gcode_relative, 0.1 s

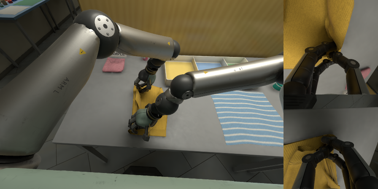R 349 48 28, -2 50 -86, 1 86 50, 0, tips 0 -2 143, 23 -12 140, 0 12 149, -23 -9 142. L 583 37 30, -1 36 -93, 0 93 36, 0, tips 0 4 144, 23 5 143, 0 -13 150, -23 9 141. Base. Head 3 52. Camera 130 2 560, 61 3 -79, 5 -100 0

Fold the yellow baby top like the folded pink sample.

T1 G91 G1 X0.1 Y-0.3 Z1.0 A-1.0 B0.1 C0.0 S0.0
T1 M100 (thumb) 0.0 -10.2 4.9
T1 M100 (index) 0.0 7.9 2.5
T1 M100 (middle) 0.0 8.3 2.7
T1 M100 (ring) 0.0 9.1 2.8
